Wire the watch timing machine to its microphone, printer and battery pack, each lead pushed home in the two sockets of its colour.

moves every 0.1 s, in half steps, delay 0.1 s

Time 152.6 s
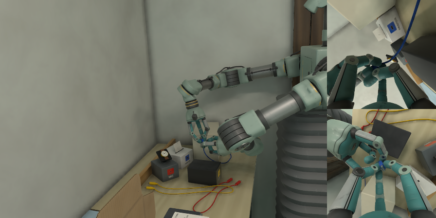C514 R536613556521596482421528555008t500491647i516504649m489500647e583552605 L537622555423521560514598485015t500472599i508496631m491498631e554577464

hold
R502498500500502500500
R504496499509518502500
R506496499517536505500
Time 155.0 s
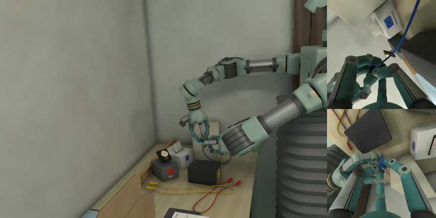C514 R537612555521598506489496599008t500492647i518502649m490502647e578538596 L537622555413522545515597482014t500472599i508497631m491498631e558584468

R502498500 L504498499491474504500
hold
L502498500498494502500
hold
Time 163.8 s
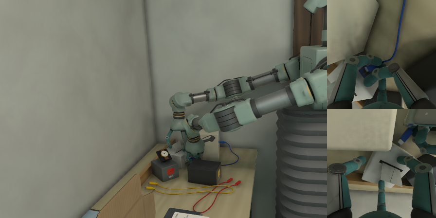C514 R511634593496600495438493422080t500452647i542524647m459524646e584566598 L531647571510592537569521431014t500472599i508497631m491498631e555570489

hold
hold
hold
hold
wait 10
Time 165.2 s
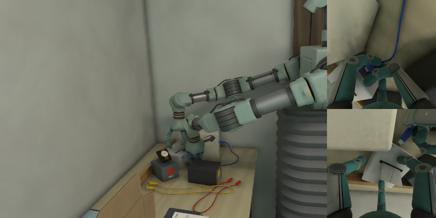C514 R511634593496600495438493422080t500452647i542524647m459524646e584566598 L531647571510592537569521431014t500472598i508497631m491498631e555570489

hold
hold
hold
hold
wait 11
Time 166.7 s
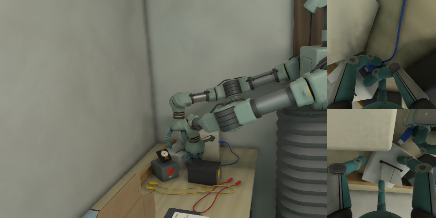C514 R511634593496600495438493422080t500452647i542524647m459524646e584566598 L531647571510592537569521431014t500472598i508497631m491498631e555570489

hold
hold
hold
hold
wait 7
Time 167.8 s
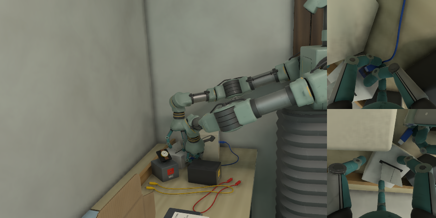C514 R511634593496600495438493422080t500452647i542524647m459524646e584566598 L531647571510592537569521431014t500472599i508497631m491498631e555570489

hold
hold
hold
hold
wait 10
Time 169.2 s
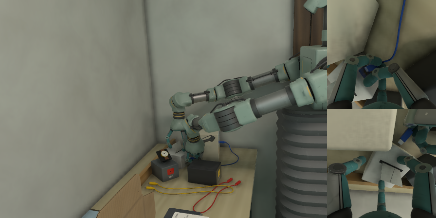C514 R511634593496600495438493422080t500452647i542524647m459524646e584566598 L531647571510592537569521431014t500472598i508497631m491498631e555570489

hold
hold
hold
hold
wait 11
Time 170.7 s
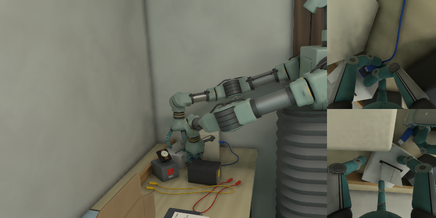C514 R511634593496600495438493422080t500452647i542524647m459524646e584566598 L531647571510592537569521431014t500472598i508497631m491498631e555570489

hold
hold
hold
hold
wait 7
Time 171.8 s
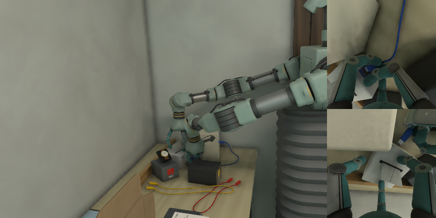C514 R511634593496600495438493422080t500452647i542524647m459524646e584566598 L531647571510592537569521431014t500472599i508497631m491498631e555570489

hold
hold
hold
hold
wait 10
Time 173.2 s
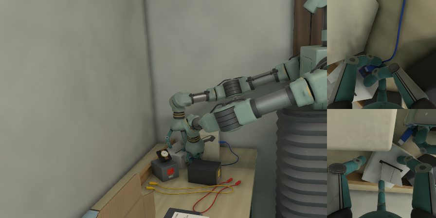C514 R511634593496600495438493422080t500452647i542524647m459524646e584566598 L531647571510592537569521431014t500472598i508497631m491498631e555570489

hold
hold
hold
hold
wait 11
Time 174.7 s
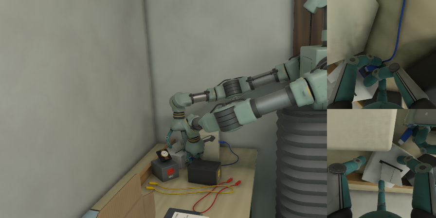C514 R511634593496600495438493422080t500452647i542524647m459524646e584566598 L531647571510592537569521431014t500472598i508497631m491498631e555570489

hold
hold
hold
hold
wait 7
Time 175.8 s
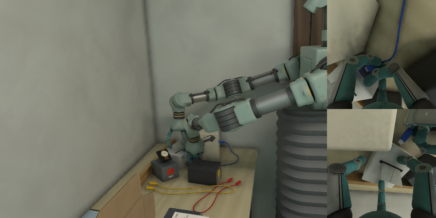C514 R511634593496600495438493422080t500452647i542524647m459524646e584566598 L531647571510592537569521431014t500472599i508497631m491498631e555570489

hold
hold
hold
hold
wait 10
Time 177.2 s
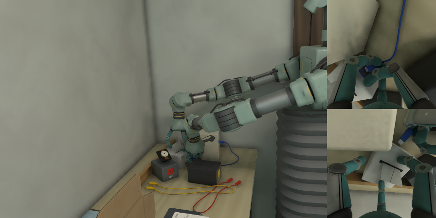C514 R511634593496600495438493422080t500452647i542524647m459524646e584566598 L531647571510592537569521431014t500472598i508497631m491498631e555570489

hold
hold
hold
hold
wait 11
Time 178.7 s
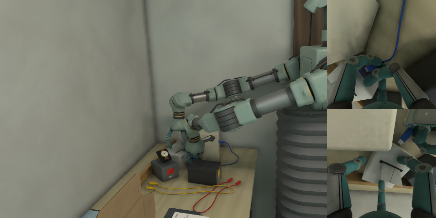C514 R511634593496600495438493422080t500452647i542524647m459524646e584566598 L531647571510592537569521431014t500472598i508497631m491498631e555570489

hold
hold
hold
hold
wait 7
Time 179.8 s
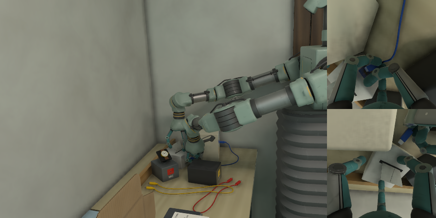C514 R511634593496600495438493422080t500452647i542524647m459524646e584566598 L531647571510592537569521431014t500472599i508497631m491498631e555570489

hold
hold
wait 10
L502496498502498500500
L504496499505494495500
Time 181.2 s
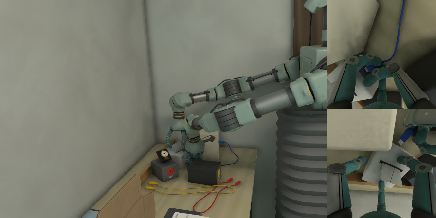C514 R511634593496600495438493422080t500452647i542524647m459524646e584566598 L531647571510592537569521431014t500472598i508497631m491498631e555570489

L504494499509488492500
L504494499510482490500
L504494499512480489500
hold
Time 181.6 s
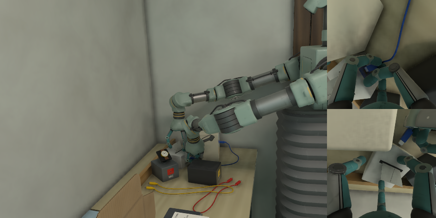C514 R511634593496600495438493422080t500452647i542524647m459524646e584566598 L531647571511590542575520436014t500472598i508497631m491498631e555571487

hold
hold
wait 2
L503496497
hold
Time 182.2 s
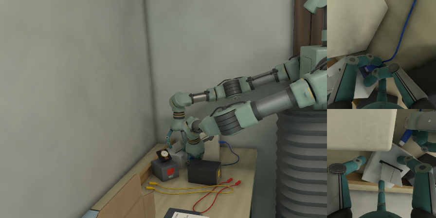C514 R511634593496600495438493422080t500452647i542524647m459524646e584566598 L531647572511589545578520441014t500472598i508497631m491498631e555572485

hold
hold
hold
hold
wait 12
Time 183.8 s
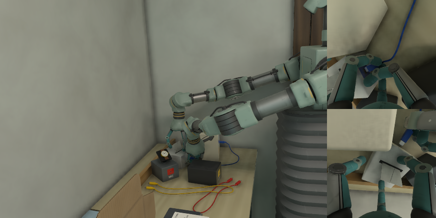C514 R511634593496600495438493422080t500452647i542524647m459524646e584566598 L531647572511589545578520441014t500472599i508497631m491498631e555572485

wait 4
L499494496
R505498497 L495494497
L491496498
L492498502
L494502501
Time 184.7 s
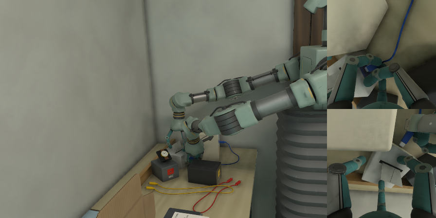C514 R511634592496600495438493422080t500452647i542524647m459524646e584566598 L530647571511589545578520441014t500472598i508497631m491498631e555572485

R506498499 L496502501
L496500501503500497500
L497498503507500494500
R505498497 L497496503512500491500
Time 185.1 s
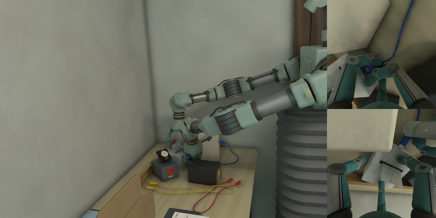C514 R511635593496600495438493422080t500452647i542524647m459524646e584566598 L529647572512588545578520441014t500472598i508497631m491498631e556572487

L495496503514500491500
L495496503504500499500
R503498497 L495494503491500508500
L497494503488500511500
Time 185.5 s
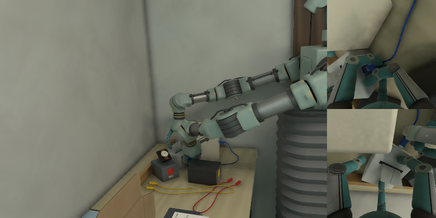C514 R511635592496600495438493422080t500452647i542524647m459524646e584566598 L528648573515585550579520442014t500472598i509499631m492500630e557575487

R504498499
hold
hold
hold
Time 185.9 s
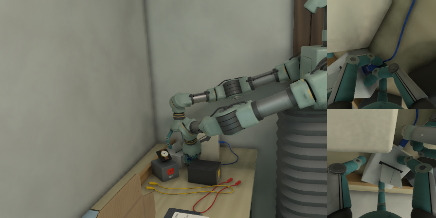C514 R511635592496600494438493422080t500452647i542524647m459524646e584566597 L528648573512588546578520440014t500472599i509499630m492500630e557573489

R511512496 L498494502504496507500e497494495
R519526494 L495494505511492512500
R527536492 L490494508516488517500
R533544491m501501501 L482494512518488517500t500500501
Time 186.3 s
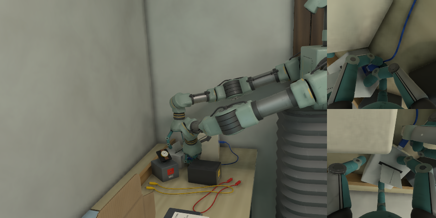C514 R511635592495600494438493422080t500452647i540524646m457524646e584566598 L528648573509588547578523442014t500472598i509499630m492501630e556572488

R533544491i505500502 L477494517515490515500t500500502
R529544492m507499502 L474494520513492514500i495496499
R525542493i511501503m511499501 L470494521508494509500t500500502m505494499
R525542493i516498504m514498501 L468494523i496494501m503494501
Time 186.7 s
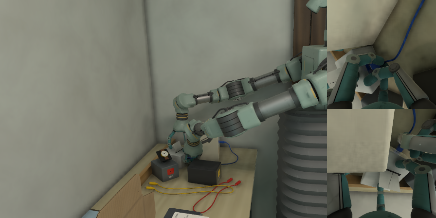C514 R514636591492599493437490423082t500451647i532526644m448526646e587569602 L526647575499584554578534448015t500472600i509503628m492505628e555573484

R525542491i518498504m517497501 L468494523t500500499i495495501m504495500
R527540490i522498505m520496501 L467494525
Ri526498505m522496500 L468494523t500500498
Ri530498505m523496500
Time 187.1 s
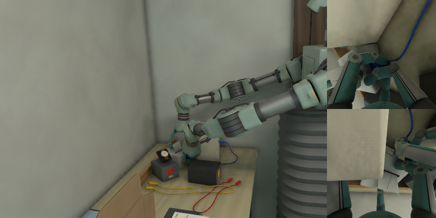C514 R515636590491599494437490423080t500451647i527526643m448526646e589570604 L523647577497583556578537450021t500472600i509511625m492512625e557574487

R518542496i532498504m523495499 Li497492503m503491503
R514542499i533498503m519495499 L477494515t500500501m502492503
R507540503i533498501m516495498 L489496506
R500534508i533498500m511496499 L505496495t500500502
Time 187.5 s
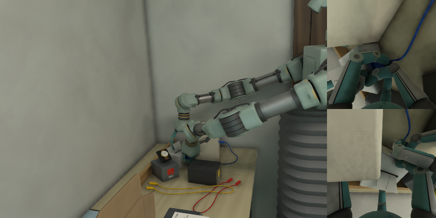C514 R516635589492599492437489424075t500451647i534527646m463525647e588570604 L522647577496582557578538450025t500472599i510514624m492515623e557575488

R492524510m508496499 L517498484
R488512509i519500498m504498501 L524498481
R493506508i507498498m499499503 L523498483t500500498m503495501
Ri498498500m493500505 Li496499499m503499499e494492489
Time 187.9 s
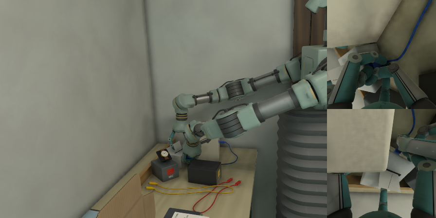C514 R513636591493600493437490423085t500451647i562523647m473524643e587569601 L524647576496582557578538451020t500472601i510509626m492510626e555574483

Ri489498501m486501506 Li496502497m504502497
Ri481499501m481503506
Ri482500501m477504506 Li496502497m504501497
R507508503i486499500m474505505 Lt500500501i496499498m504500497
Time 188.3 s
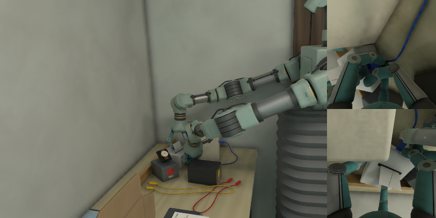C514 R512636591494600494438492422078t500451647i557521647m478522644e585568600 L525647575496583556579537451016t500472598i509506628m492506628e554572481

Ri488499500m472506504
Ri487500499m470506503 Lt500500502
Ri486500499m470506502 Lt500500502
Ri485501499m470505501
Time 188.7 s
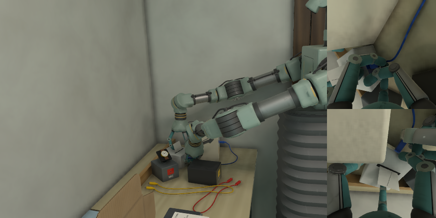C514 R512635591494600494439492421079t500451647i551521647m468523646e585567599 L526647574496583556579537451014t500472600i506505627m493505627e554572481

Ri484501499m470505500 Lt500500498
Ri484502499m471505500 L497502503
Ri483502498m474505499 L497504503
Ri483503498
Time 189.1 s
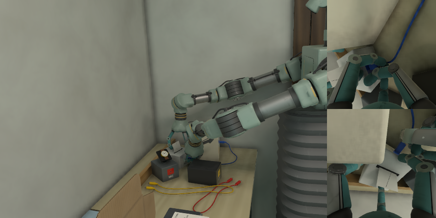C514 R512635591494600494439492421084t500451647i547523647m455524647e586568599 L526647574496583556579537451014t500472599i506505627m493505627e554573481

Ri482503498m485503499 L498502502t500500501
Ri481503498m490501500
Ri480502498m493500500 Lt500500502
Ri480502498m496499501
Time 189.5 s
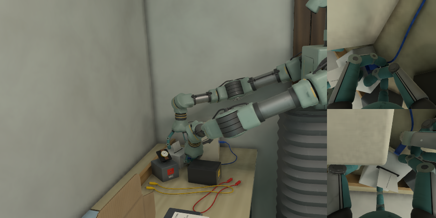C514 R513636591494600494439492421091t500451647i546524646m444526646e586568599 L526647575496583556579537451014t500472599i506505626m493505627e555573482

Ri479502498m499498501 Lt500500502
Ri478502498m502498501
Ri477502498m504498501 Lt500500498
Ri476502497m507498501
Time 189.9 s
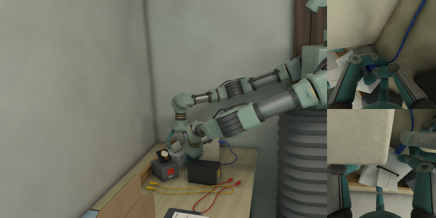C514 R513635591494600494440492421091t500452647i546524646m444524646e586568599 L526647575496583556579537451014t500472602i506505626m493506627e555573482

Ri475502497m509497501
Ri474501497m511497501
Ri472501497m514497501
Ri471501496m516497501 Lt500500501
Ri470501496m518497501
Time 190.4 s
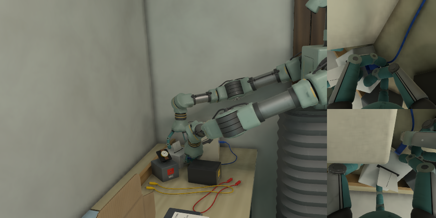C514 R513635591494600494439492421091t500452647i548525647m446524646e585568599 L525647575496583556579537451014t500472599i506505626m493506627e555573482

Ri469501495m520497500 Lt500500502
Ri468500495m522497500 Lt500500502
Ri467500495m524497500
Ri466500494m523497499 Lt500500498
Ri465500494m523499499 Lt500504503i499494504m502494503
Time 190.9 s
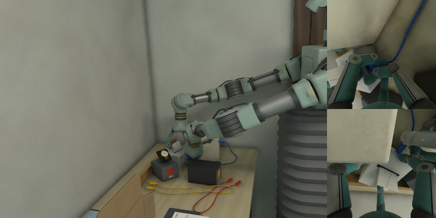C514 R512635591494600494440492421087t500452647i548525647m453523646e585568599 L525647575496583556579537451014t500472601i506505626m493506627e555573482

R501508504i464500493m522499499 L500496502t500529526i507489506m492487507
R497506507i463499493m521500499 L500492502t500545531i514486506m483481507
R493492508i462499492 L498476498i514489504m480479506
R493476508i461499492 L494456493i508492501m482478505
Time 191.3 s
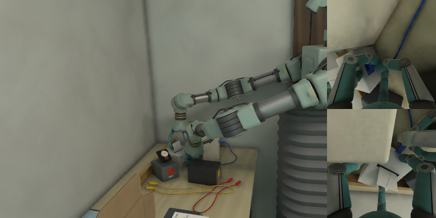C514 R512635591495600495440492421082t500451647i548525647m462524646e585567599 L527647575497583556579537450005t500502626i514495632m486501629e555573482

R495460507i460499491m512499500 L491436488t500513504m485479505
R495446505i460499491m506501500 L496424482m496490502
R495446505i461500490m489500501 L502436481m505503499
Ri462501489m485501501 L505452487m508507499
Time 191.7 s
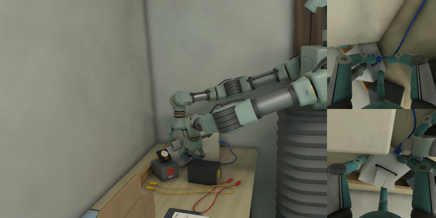C514 R513632592497600495440494420070t500451647i541522647m475524646e585566599 L525638573496583556579537451035t500521633i519489632m473481634e551568478

R500480500i497500499m485500501 L504474491
Ri524500507 Lm504504499
Ri530501508 L503492497
Ri521502504 Lm501501500
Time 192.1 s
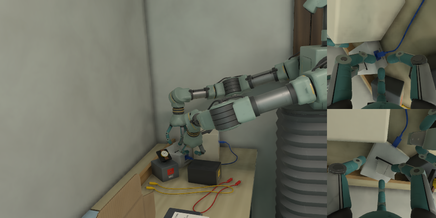C514 R511628593496600495438494422067t500451647i519524642m460524647e584564600 L525634572496583556579537451030t500522633i519489632m480488633e549564475

Ri512500501
hold
hold
Ri501500500
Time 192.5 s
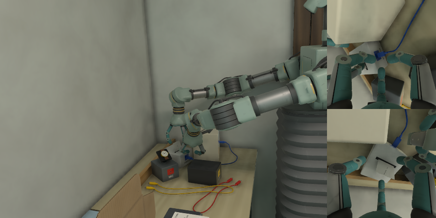C514 R511628593496600495438493422080t500451647i541524647m459524647e585564601 L525634572496583556579537450029t500522633i519489632m481489633e549564475

L505496497
L507496494
hold
hold
hold
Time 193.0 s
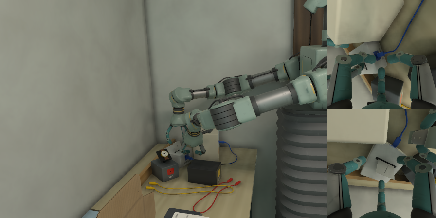C514 R511628592496600495438493422080t500451647i541524647m459524647e585564601 L526633572496583556579537450029t500522633i519489632m481489633e549563474

hold
Lt500488503
Lt500483503
Lt500478494
Lt500473482
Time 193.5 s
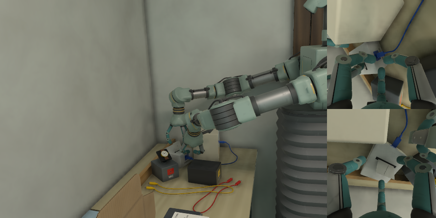C514 R511628593496600495438493422080t500451647i541524647m459524647e585564601 L526633571496583556579537450020t500510636i519489632m481489633e549563474

Lt500474480
Lt500478478
Lt500483481
hold
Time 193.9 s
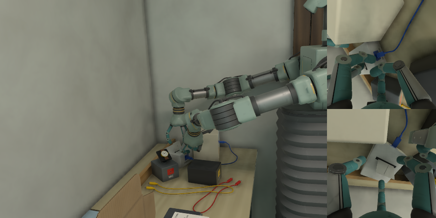C514 R511628592496600495438493422080t500451647i541524647m459524647e585564601 L526633571496583556579537450027t500480612i519489632m481489633e549563474

hold
R504504501 L506512507497496507500t500499495
R505510503 L509526512493492514500t500500497
R505516505 L512542520490488521500
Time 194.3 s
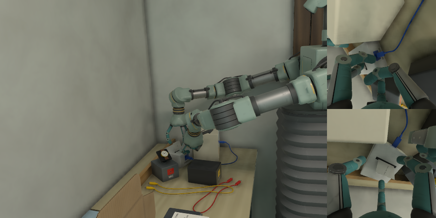C514 R511628593496600495438493422080t500451647i541524647m459524647e585564601 L526634572495583555579538451032t500472600i519489632m481489633e549563474

R505518505 L510550520489486525500e515510552
R506518507 L510550518492488520500t500500501
R503518505500502500500 L505544513495490513500t500499502
R504518507 L503538505497494507500t500499502
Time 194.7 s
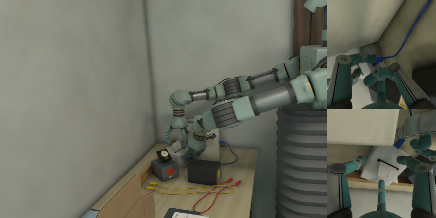C514 R511632594496600495438493422080t500451647i541524647m459524647e584565599 L526642575481585550577544454032t500472600i519489632m481489633e551565481

R503518503 L502530502t500499502
R505512503 L502520498t500500501
hold
hold
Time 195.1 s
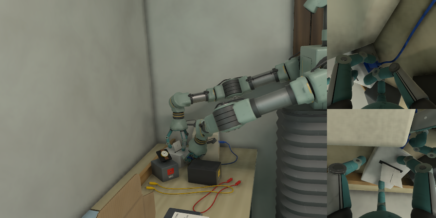C514 R511635595496600495437493423079t500451647i541524647m459524647e584565597 L526648576479585549577545455033t500471602i519489632m481489633e553568484

hold
Li496503502m504503502
R508498498m498501500
Li494503499m506503499
Li493504497m507504497
